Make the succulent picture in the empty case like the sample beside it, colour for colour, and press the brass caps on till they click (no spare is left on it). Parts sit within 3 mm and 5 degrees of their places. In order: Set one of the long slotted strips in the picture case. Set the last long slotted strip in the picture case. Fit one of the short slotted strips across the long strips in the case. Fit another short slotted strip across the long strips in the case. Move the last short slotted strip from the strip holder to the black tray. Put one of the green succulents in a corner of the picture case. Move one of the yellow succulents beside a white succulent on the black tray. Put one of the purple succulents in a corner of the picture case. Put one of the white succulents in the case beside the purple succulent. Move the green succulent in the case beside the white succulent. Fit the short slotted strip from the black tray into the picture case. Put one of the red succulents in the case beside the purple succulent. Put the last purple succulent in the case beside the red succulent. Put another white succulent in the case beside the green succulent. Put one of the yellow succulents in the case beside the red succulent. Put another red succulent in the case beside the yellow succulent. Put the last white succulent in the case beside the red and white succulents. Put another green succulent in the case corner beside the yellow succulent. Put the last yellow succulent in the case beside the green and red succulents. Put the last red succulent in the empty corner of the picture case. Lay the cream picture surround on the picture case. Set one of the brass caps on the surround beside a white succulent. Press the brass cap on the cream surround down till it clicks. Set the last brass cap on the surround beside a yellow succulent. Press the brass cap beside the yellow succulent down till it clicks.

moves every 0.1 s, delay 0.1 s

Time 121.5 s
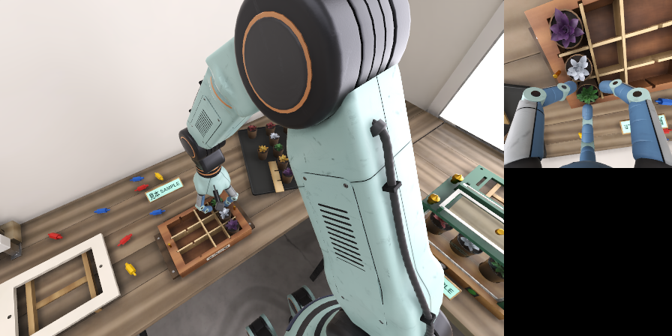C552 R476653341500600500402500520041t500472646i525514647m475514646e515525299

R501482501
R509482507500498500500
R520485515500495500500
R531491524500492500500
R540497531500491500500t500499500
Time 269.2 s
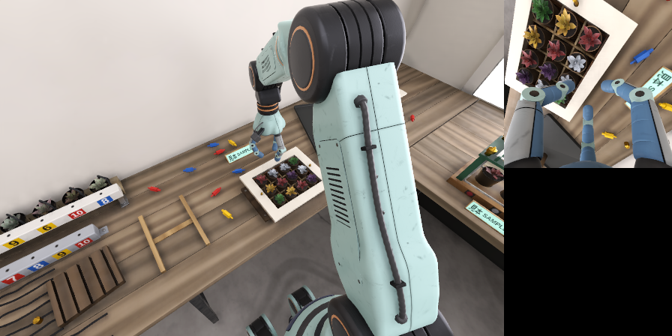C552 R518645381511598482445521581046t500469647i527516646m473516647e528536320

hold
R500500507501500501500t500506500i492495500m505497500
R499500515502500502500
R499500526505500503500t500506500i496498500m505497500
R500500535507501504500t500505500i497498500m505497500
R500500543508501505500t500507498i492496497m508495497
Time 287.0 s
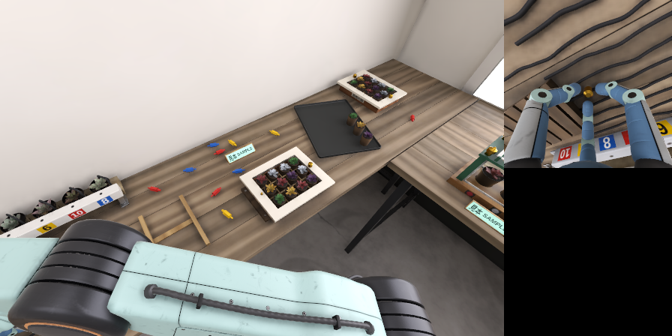C552 R377663269500600501408500539027t500479646i519511646m481511647e459572267

hold
Rt500505500i496498500m505497500
hold
Rt500505500i496498500m505497499
Rt500505500i496497500m505497499
Rt500505500i496497500m505497500
Rt500505500i496497500m504498500
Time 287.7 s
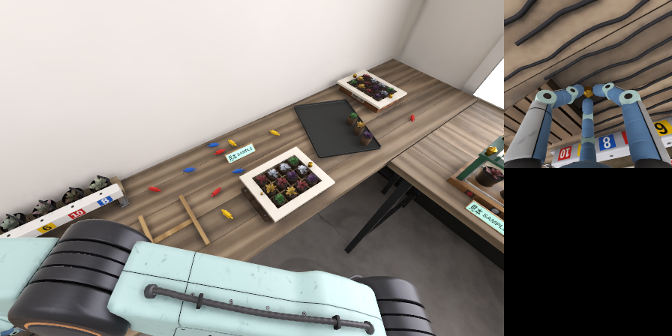C552 R377663269500600501408500539015t500485647i514509646m487507646e459572267

Rt500501499i499499499m501500499
Rt500505497i493496496m507496496
Rt500510494i487492492m512493492
Rt500513493i483490490m516491490
R500496500
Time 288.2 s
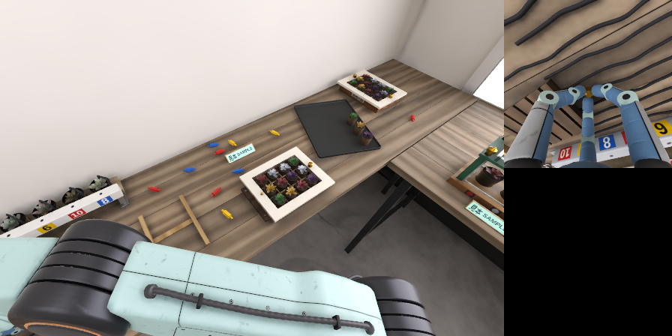C552 R377663269500600501408500539010t500488646i513508646m490506646e459572267

R500488500m514492491
R500475500t500510495i486492492m512493493
R501462501t500508497i489493494m509495495
R510458506
R525465514t500508496
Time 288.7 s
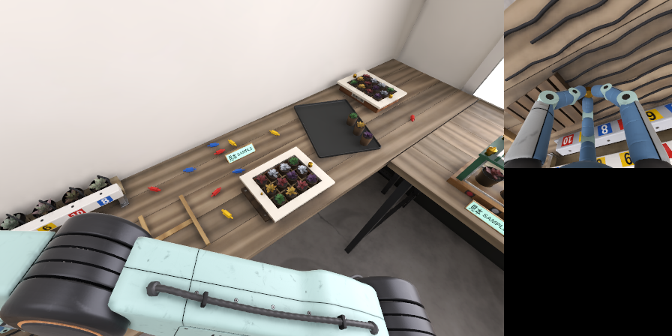C552 R377653269500600501408500539010t500488646i512507646m490506646e461567267

R538477523
R545490528
R548498529499501500500t500510495i487493493m511494494
R548501528t500511494i485492491m513493492
R548500529500501499500t500512493i484491490m514492491
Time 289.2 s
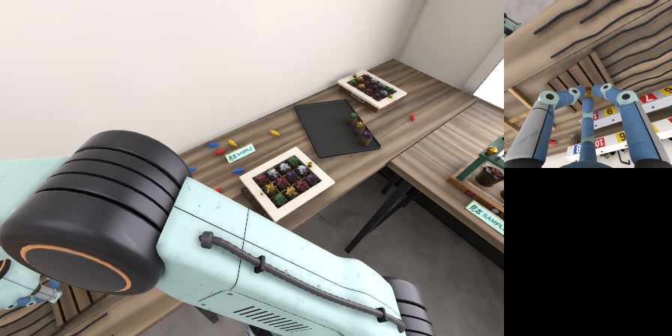C552 R396643281499600500408499540010t500488646i512507646m490506646e476544275

R549500529t500512494i484490490
R549500529
R548500529
R547500528500501499500
R548500529
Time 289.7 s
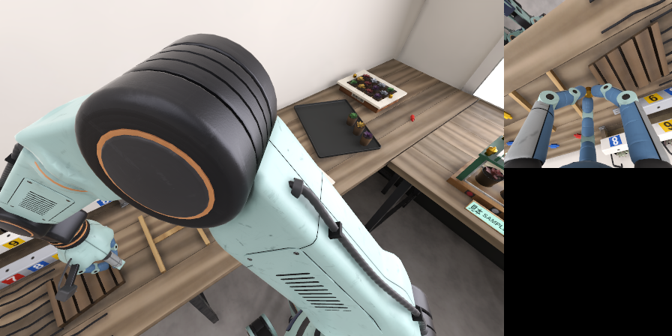C552 R423643296499600500408499540009t500488646i512507646m490505645e493530282

R548500529
R548500528
R549500529501501499500
R548500529
R548500529
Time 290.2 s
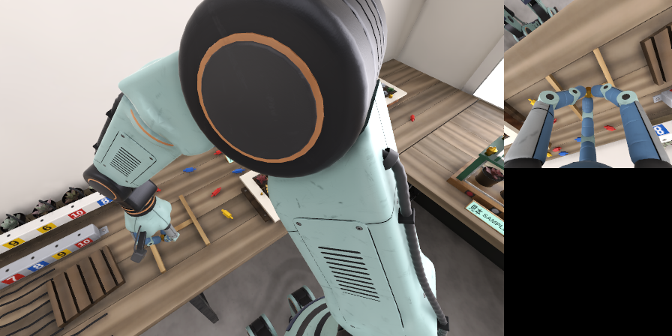C552 R449643312500600500409500541009t500488646i512507646m490505645e509522286

R547500529500501499500
R547500529
R547500528
R547500528
R548500529501501500500
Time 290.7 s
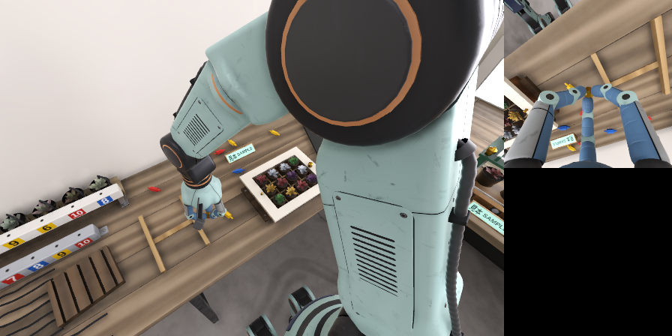C552 R475643328500600500409500543009t500488646i512507646m490505645e521518287

R548500530
R547500529
R545502529
R542505527
R531509520500501499500
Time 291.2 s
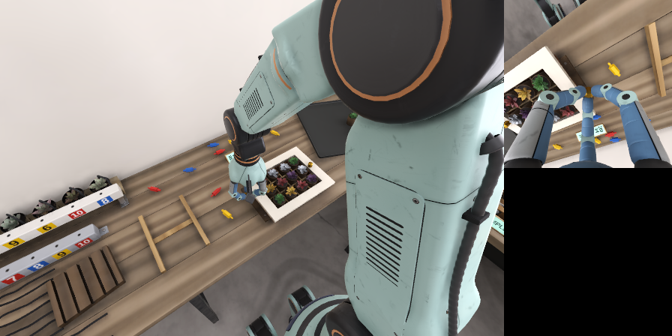C552 R501643343499600500410499543009t500488646i512507646m490505645e529517290

R515513510
R505513504m514493492
R500507501
R500502500
hold
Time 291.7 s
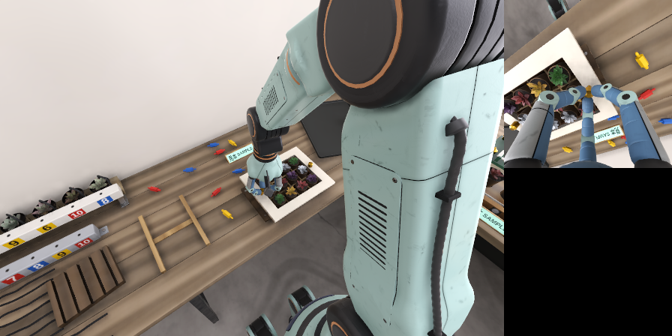C552 R510648349500600500410500544009t500488646i512507646m490506645e530519296

hold
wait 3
R499500501
R498501502
R499503502
R500505501
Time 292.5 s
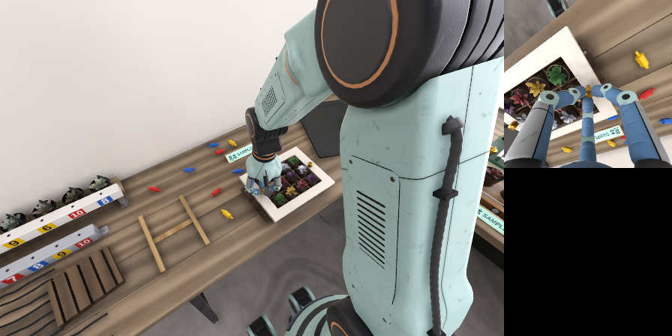C552 R509649349500600500410500544009t500488646i512507646m490506645e529519296

R500505500
R500504499
R500505499
R500506500
hold
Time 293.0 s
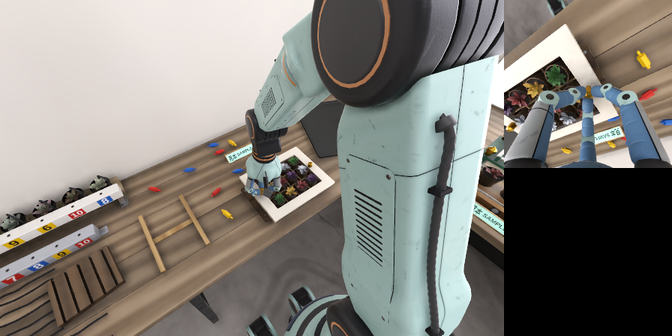C552 R509650350500600500410500544009t500488646i512507646m490506645e529520297

hold
R500502499
R500498499
R500496499
R500494500
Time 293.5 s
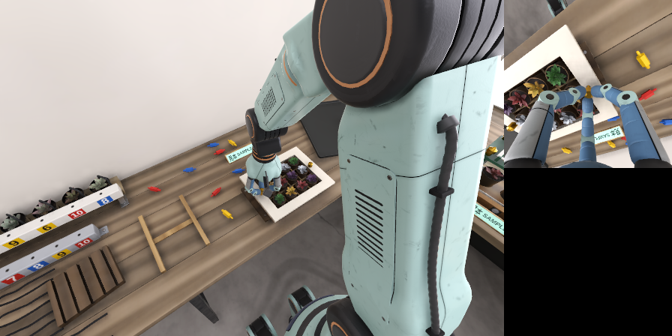C552 R509649349500600500410500544009t500488646i512507646m490506646e529519297

hold
hold
R500500500
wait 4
R500501499
R501503498
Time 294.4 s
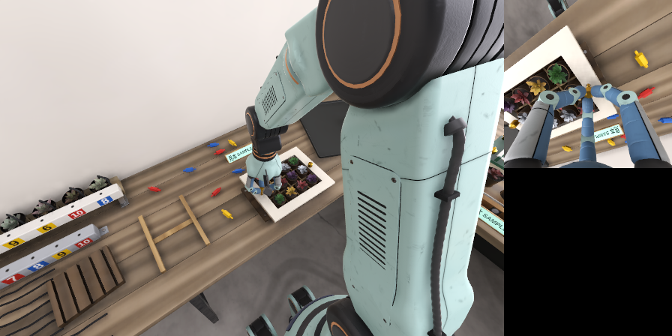C552 R509648349500600500410500544009t500488646i512507646m489506646e529519296

R501504498
R500505499
R500505500
R500504501
R500503500
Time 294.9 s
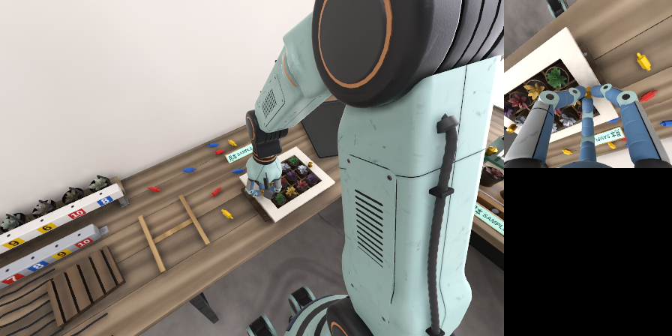C552 R510650349500600500410500544009t500488646i512507646m490506646e529519297

R500503500
hold
hold
hold
Rt500506497i492495496m507496496
Rt500499500i499500500m501500500
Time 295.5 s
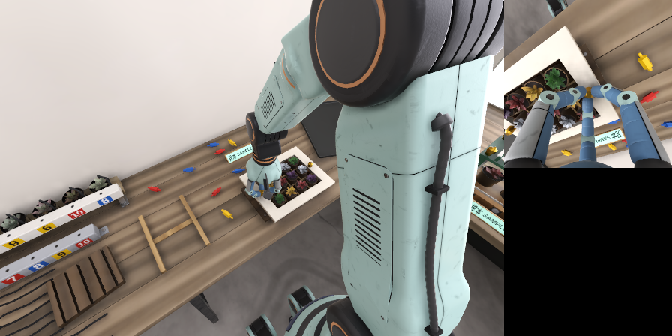C552 R509651349500600500410500544009t500488646i512507646m490506646e529520298

Rt500498500i502501500m498501500
Rt500496500i503502500m497502500
hold
hold
Rt500499500i500499500m498501500
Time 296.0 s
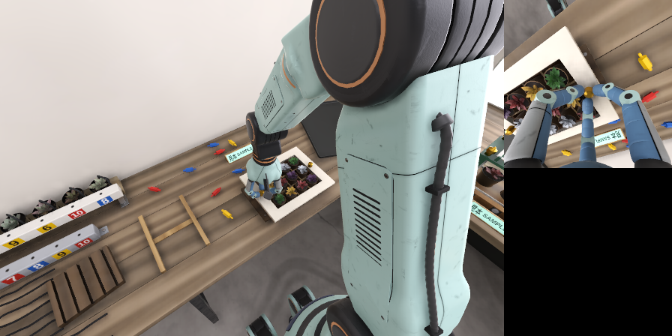C552 R509651349500600500410500544017t500484646i515509646m487507646e529520298

Rt500499500i500499500
R500498500t500499500
R500496500t500499500i500501500m499501500
R500493500
R499491499
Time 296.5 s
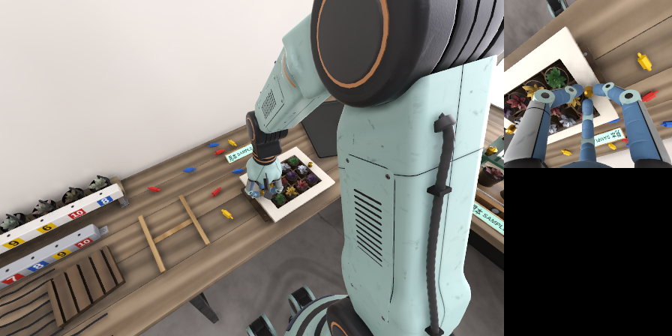C552 R509651349500600500410500544019t500482646i515509646m485508646e529520297

R499493499i501500500m499501500
R499497500
Rm500500501
R500500500
hold
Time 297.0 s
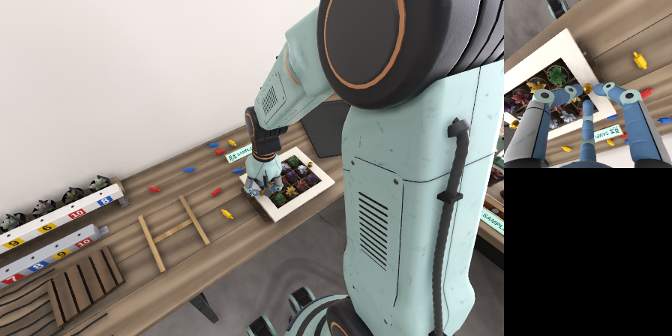C552 R509648349500600500410500544021t500482646i516509646m484509646e529519295

Rt500504500i496498500m504497500
Rm505497500
Rt500504500i496498500
Rt500504500i496498500m505497499
Rt500504500i496498500m505497499
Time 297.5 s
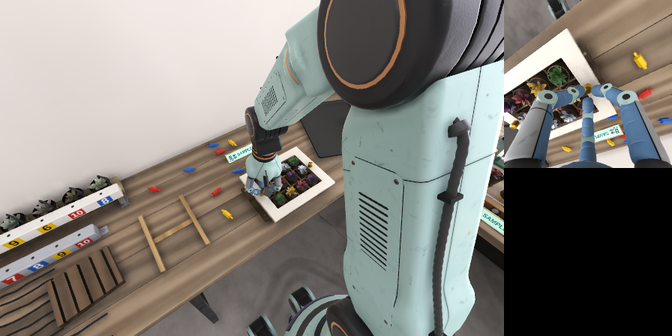C552 R509648348500600500410500544011t500486646i512507646m488506647e529519295

Rt500504500i496498500m505498500
Rt500504500i496497500m504498500
Rt500504500i496497500m504498500
Rt500504500i496497500
Rt500503499i496498498m504497498
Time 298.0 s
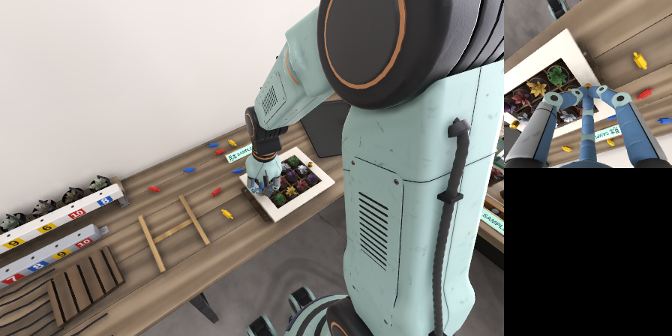C552 R509648348500600500410500544000t500492647i508504647m493504647e530519295

R500502500t500504498i494497497m506496497
R500505500t500505498
R500507500i494497497m506496497
R500507500
R501509500t500507496i491495495m509495495
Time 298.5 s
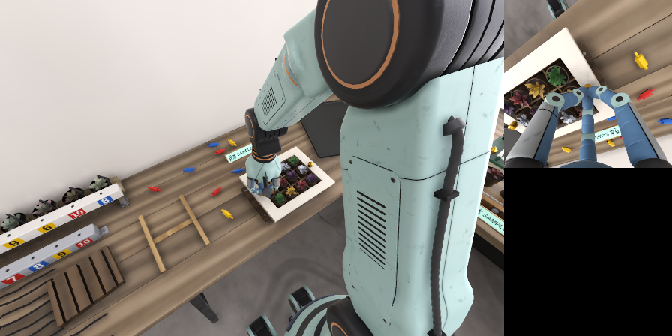C552 R509649349500600500410500544000t500492647i507503647m494503647e529519296

R501511499
R501512499
Rt500506497
hold
hold
R502513499
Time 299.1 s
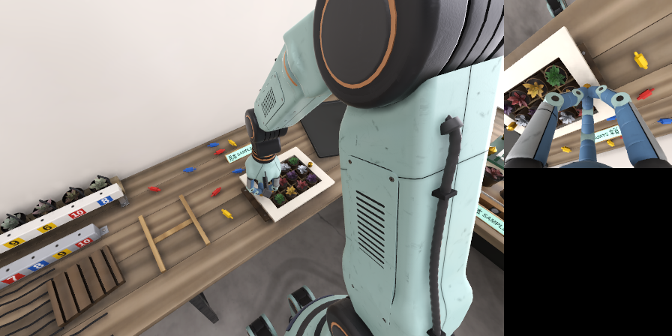C552 R509649349500600501410499544000t500493647i507503647m494503647e529519297

R502514499
R501515499
R501517499
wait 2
R502509499t500503498i495499498m505498498
R502501499t500485501i511508502m488508502
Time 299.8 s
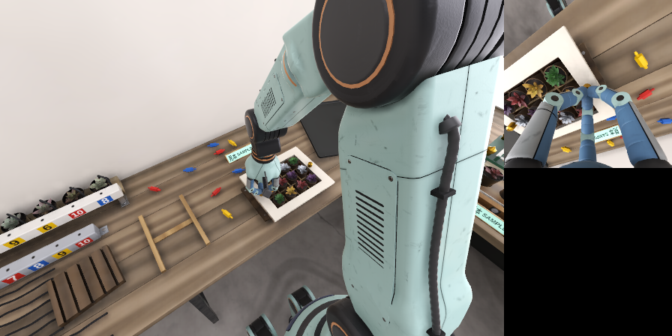C552 R509649349499600501410499544000t500492647i508503646m494503646e529519297

R501496499t500466501i529518501m472517501
R500491499t500464500i534521500m466520500
R500487499t500474499i526515499m473516499
R500485500
R500478501t500495499
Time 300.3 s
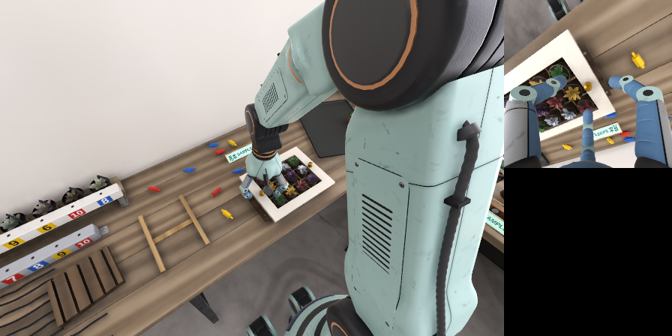C552 R509645348500600500410500544076t500453647i540523647m461523647e530518294

R502470500
R513464497
R525465495
R535472493
R538481492
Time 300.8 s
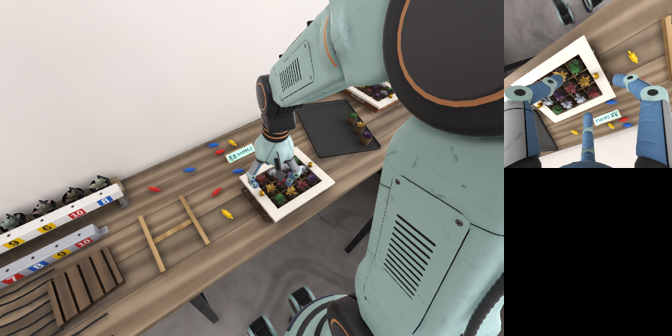C552 R516628347500600500410500544084t500450646i543525647m457525647e536513282

R530489494500500500500
R520493497
R510497498
R503499499
hold
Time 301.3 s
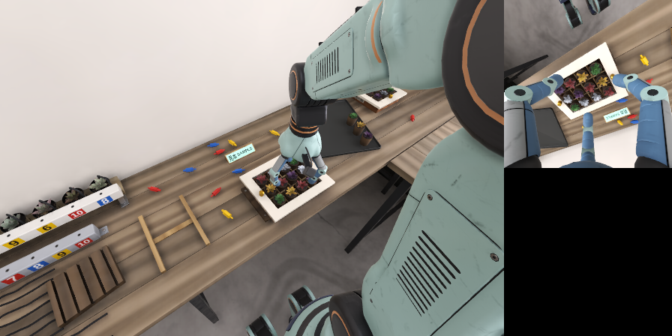C552 R528623345499600500410499544084t500450646i543525647m457525647e539510273

hold
hold
R499503506500500501500t500488500i510506500m490506500
R497505513501500502500t500475500i520512500m479512500
R495509523502500503500t500475501i522513500m478513500
R493512531502500504500t500485500
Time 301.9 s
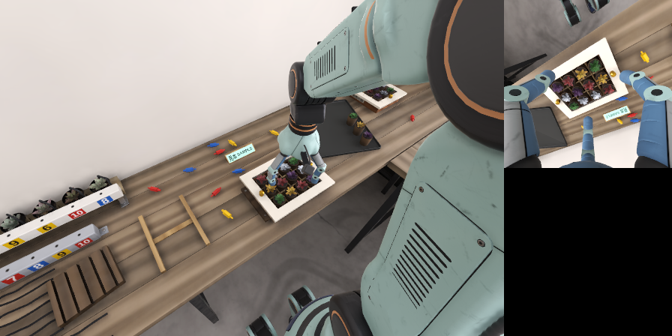C552 R527625349498600501410498544117t500432647i557533648m443533648e539511276

R491515537503500505500t500494499
R490516541503500506500
R490516543504500507500
R491517544504500507500
R492517538504500506500
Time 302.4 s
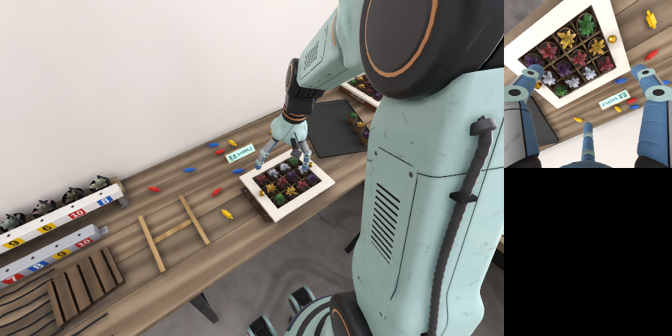C552 R522633370487599506411486544140t500422646i567539647m433539647e537517295

R493516531503500505500
R496514519502500503500
R498512509
R499507503
hold
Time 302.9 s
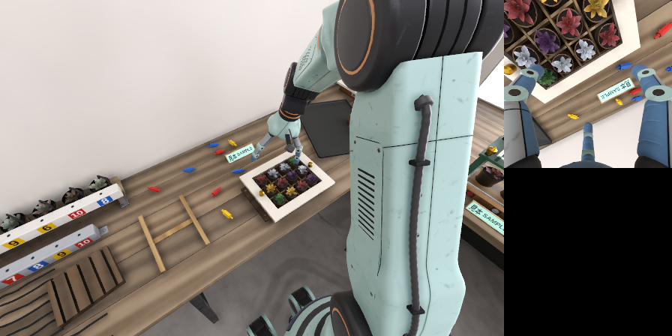C552 R520641381482598508412480543140t500422646i567539647m433539647e536524308

hold
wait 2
R500505499
R499510499
R499516499
R499519499
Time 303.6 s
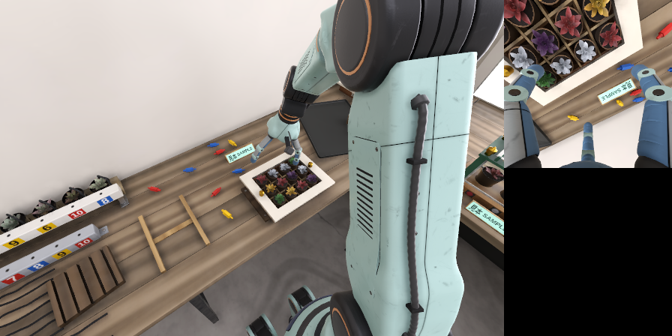C552 R519643381482598509412480543140t500422646i567539647m433539647e536525309

R500516500
R500511500
R499506500
R497502500
R496500501
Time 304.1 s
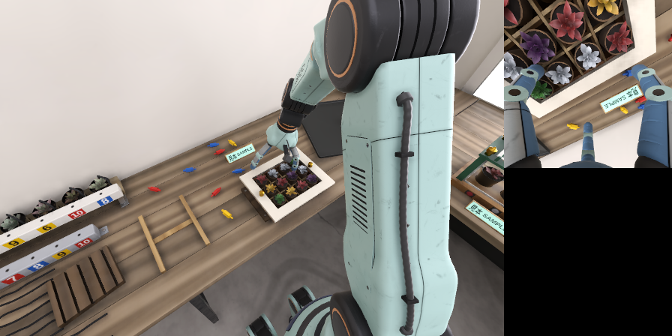C552 R519650381482598509412480543140t500422646i567539647m433539647e535528313

R497500501
hold
hold
R502499499
R504498499
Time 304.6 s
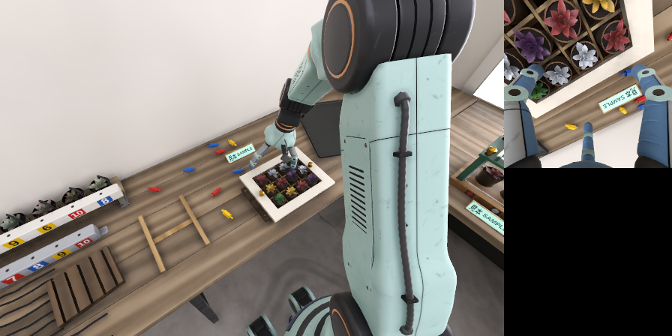C552 R518650381482598509412480543140t500422646i567539647m433539647e535528313

R504499499
hold
hold
hold
R500495500
R500488500
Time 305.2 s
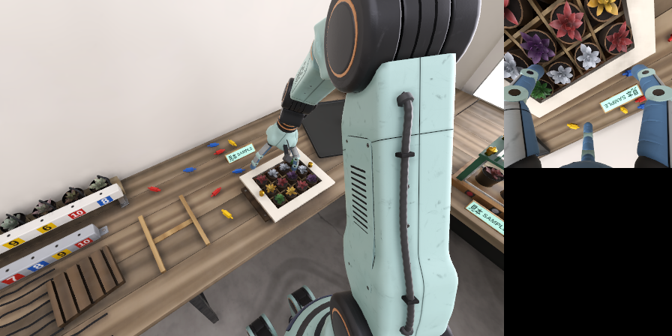C552 R519650381482598509412480543140t500422646i567539647m433539647e535528312

R500482500
R499480499
R492482494
R483485489
R474493483
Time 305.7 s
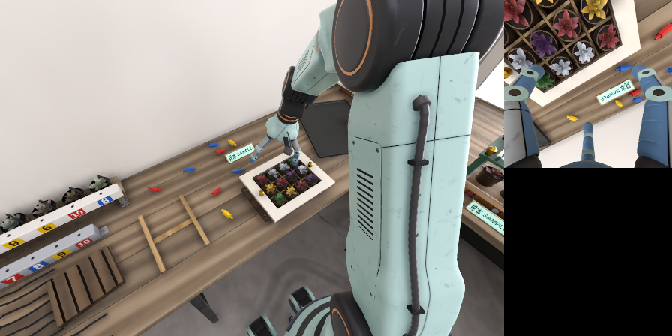C552 R518641380482598509412480543140t500422646i567539647m433539647e535524307

R469499479
R470503479
R475504483500500501500
R483505489
R491505493
